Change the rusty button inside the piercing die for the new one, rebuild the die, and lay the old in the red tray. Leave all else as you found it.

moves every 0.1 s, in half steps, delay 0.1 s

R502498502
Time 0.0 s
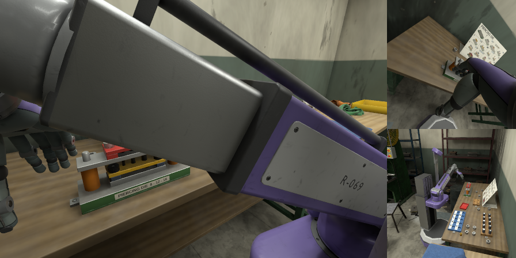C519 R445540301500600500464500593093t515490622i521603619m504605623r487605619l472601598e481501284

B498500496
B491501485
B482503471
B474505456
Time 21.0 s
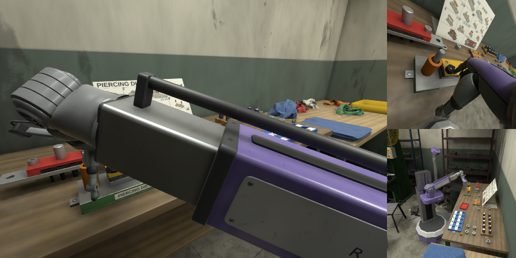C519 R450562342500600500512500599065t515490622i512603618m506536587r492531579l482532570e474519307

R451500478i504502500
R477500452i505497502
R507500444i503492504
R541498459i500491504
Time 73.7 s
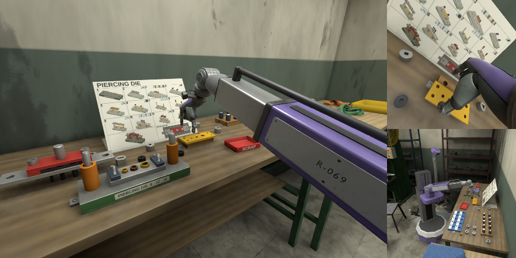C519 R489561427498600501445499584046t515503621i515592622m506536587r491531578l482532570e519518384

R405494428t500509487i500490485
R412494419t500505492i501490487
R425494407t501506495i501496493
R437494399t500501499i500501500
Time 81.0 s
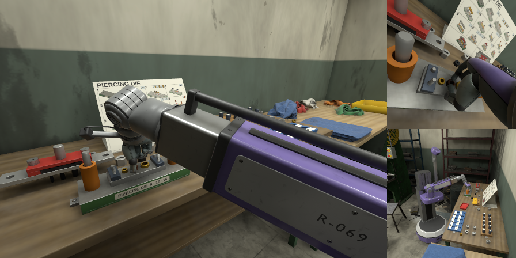C519 R459570362500600500478500598000t518536605i518563605m507532570r492529565l484531557e491526325

R502494502500464500500
R502494502500458500500
R499494504500458500500
R499492504500458500500
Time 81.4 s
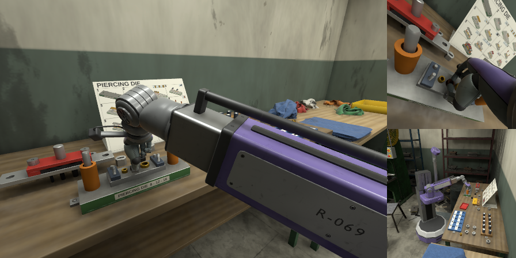C519 R459570362500600500455500589000t520536604i518563605m507532570r492529565l484531557e496526327

R499492504502458502500
R499492504502458502500
R500492502502458502500
R498492502500456500500
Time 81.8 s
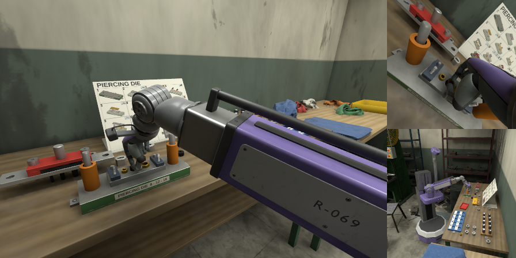C519 R459570363500600500433500574000t521536604i518563605m507532570r492529565l484531557e501526331

R498492502500456500500
R498490502500462502500
R498490502500488502500
R500490500500518502500
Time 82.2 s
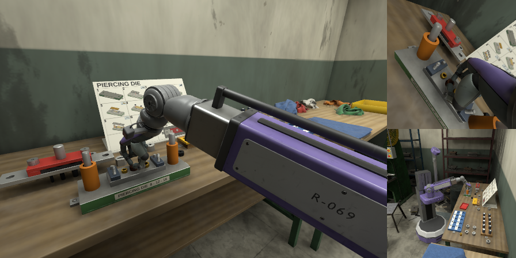C519 R459570363500600500418500558000t521536604i518563605m507532570r492529565l484531557e504526336

R500490500502536500500t499526475i507470473
R500490500502542500500
R500490502502542500500
R502490502500540502500
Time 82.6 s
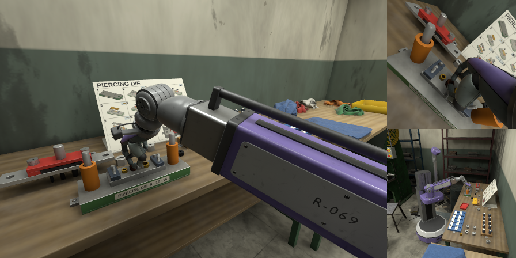C519 R459569362501600500436500576000t518537604i519564606m507532570r492529565l484531557e500526331

R502490502500526502500
Rt503525476
hold
hold
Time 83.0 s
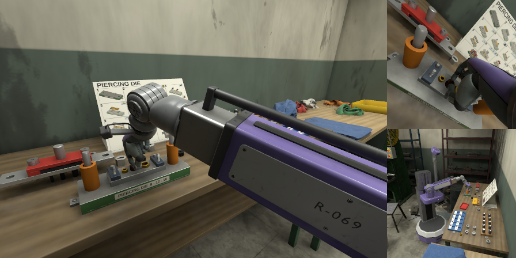C519 R459569362500600500445500583000t518537604i519564606m507532570r492529565l484531557e499525329

Rt501516489i503481488r500500499
Rt499500500i500499500r500500501l499500500
Rt500499500i500501500r499500500l499500500
Ri500502500r500500499l501500500
Rt501498500i500503500m500500502r500500501l501500502
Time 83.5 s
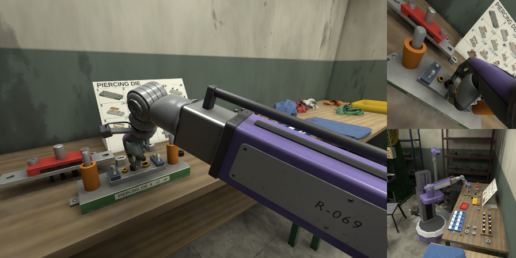C519 R459568363500600500445500583000t517536604i519564606m507532570r492529565l483531556e499525329

Rt500493501i499505500m500501508r500500505l501499505
Rt500490501i499507499m500502509r500499506l499500509
Rt500492501i499504499m500502509r499502508l499500506
Rt500496499i499501499m500503508l499502508
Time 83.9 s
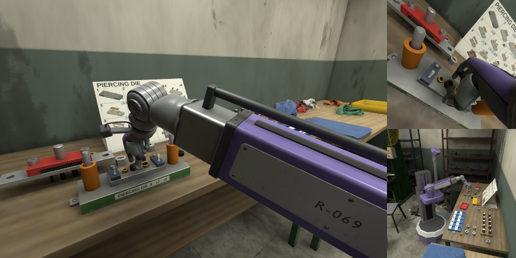C519 R459568363500600500445500583011t518527605i518571606m507534579r492529572l483530564e499525329

Rm500502507r499502505
R502506500i500499500m500502505r500501503l500501502
R502518500l500501502
R502522500l500501502
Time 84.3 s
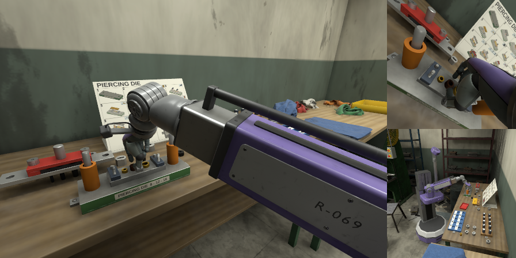C519 R459570363500600500445500583012t518526604i517570605m507536586r491531577l482532568e499526329

Rl500500503
Rl500500501
Rl500500501
hold
R500496498
R500480498m499500501
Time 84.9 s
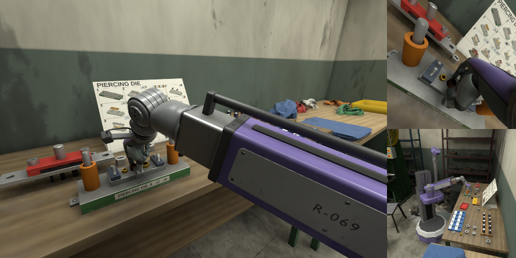C519 R459572363500600500445500583012t518526604i517570605m507536586r491531578l482532570e499528329

R500462498
R500454500
R498458500500500498500
R500472500
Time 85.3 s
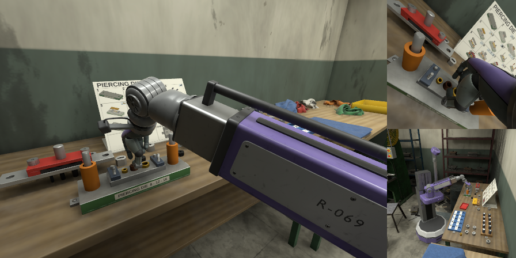C519 R459564363500600500445500583012t518526604i518570605m506536587r491531578l482532570e498522329

hold
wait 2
Rt500499502i500501502m500500501
Rt500495506i499509509m500506511
Rt501483515i500520514m499521527
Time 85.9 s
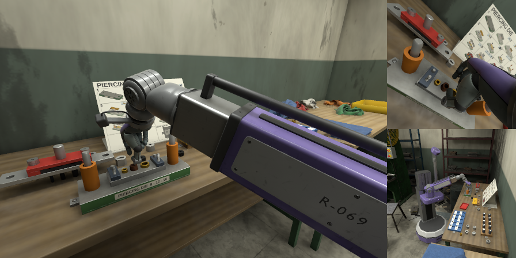C519 R459563363501600500445500583014t518525605i518571607m506537588r491531578l482532570e498520329

Rt500472516i503528511m499550534
Rt499472511i505521505m501559524
Rt497481503i506510500m502543508
Rt498491500i504505499m501523499
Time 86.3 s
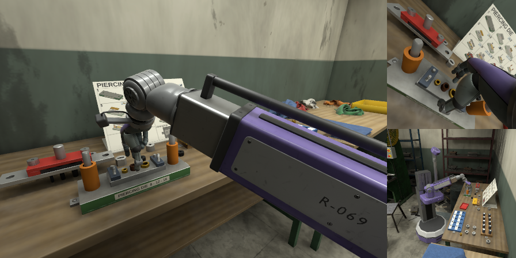C519 R459563363501600500445500583085t517496622i521600620m505591625r491531578l482532570e498520329

hold
Rt499499500
Rt499505500i500498501m500495500
Rt500509500i500494502m500491500
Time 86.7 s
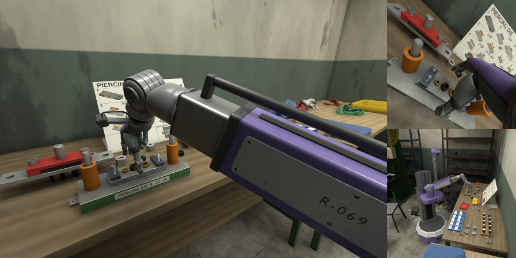C519 R459563363501600500445500583093t515490622i524603619m506604623r491531578l482532570e498520329

Rt500511500i500492502m500489500
Rt500511500i500490502m500489500
Rt500511500i500490502m500489500
Rt500511500i500492501m500489500
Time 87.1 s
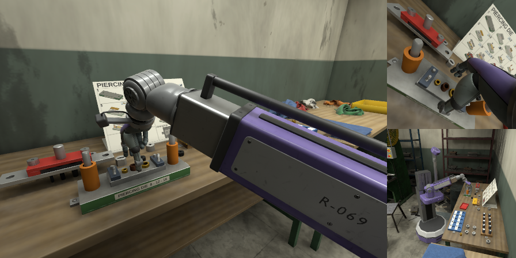C519 R459563363501600500445500583073t515504622i524593622m506591623r491531578l482532570e498520329

Rt500509500i500492501m500489500
Rt500506500i500491500m500489500
Rt500505500i500490500m500489500
Rt500505500i500489500m500495500
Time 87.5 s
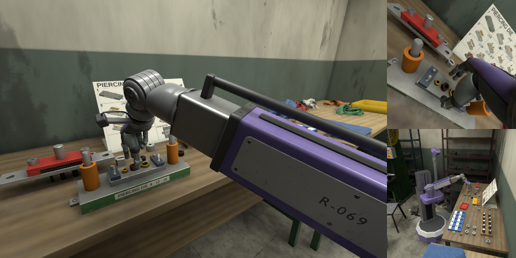C519 R459563363501600500445500583050t515514622i524582623m506577623r491531578l482532570e498520329

Rt500506500i500495500m500495500
Rt500507500i500495500
Rt500499500i500499500m501500500
Rt501512497i499489499m500492498r500500498l501500499
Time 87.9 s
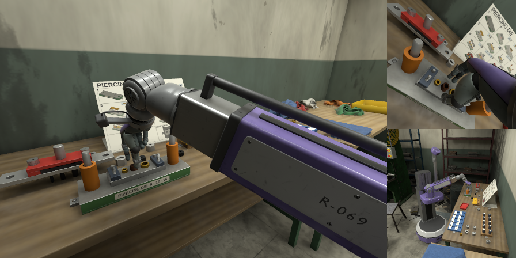C519 R459563363501600500445500583035t516521622i524573623m506570623r491531578l482532570e498520329

Rt499501500i500499500m500499500r500501500l500500501
Rt499501500i501500500r499500500
Rt499499501i501503500r500500501
Rm500502500
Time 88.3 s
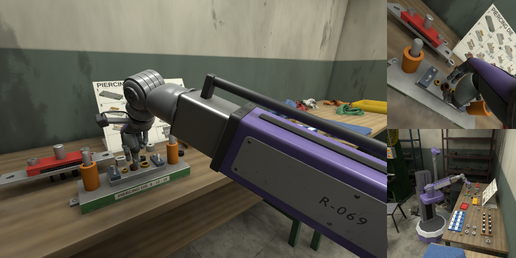C519 R459563363501600500445500583031t515524622i524570623m506569623r491531578l481532570e498520329

R500500498m500501500
R500506498r500500499
R500510498
R502510500
